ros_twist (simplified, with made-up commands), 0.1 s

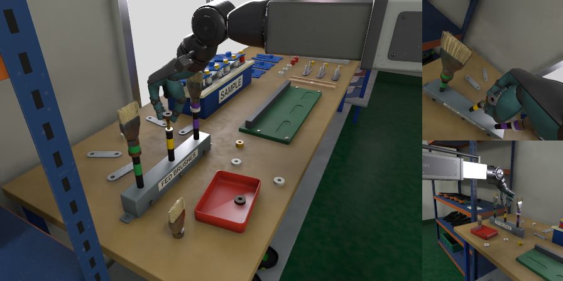R 758 62 175, 0 1 -100, 100 -1 0, 16, tips 16 32 121, 23 62 123, 6 64 123, -8 28 65, -17 30 57. Camera 382 533 480, 42 -74 -53, -87 -49 0

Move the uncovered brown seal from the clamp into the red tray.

twist: {linear: {x: -0.005, y: -0.002, z: 0.038}, angular: {x: 0.00, y: 0.00, z: 0.00}}
gripper: {position: 0.000}
thumb: {thumb_x: 0.000, thumb_y: 0.000, thumb_z: 0.000}
index: {index_x: 0.000, index_y: 0.000, index_z: 0.000}
middle: {middle_x: 0.000, middle_y: 0.000, middle_z: 0.000}
ring: {ring_x: 0.000, ring_y: 0.000, ring_z: 0.000}
little: {little_x: 0.000, little_y: 0.000, little_z: 0.000}
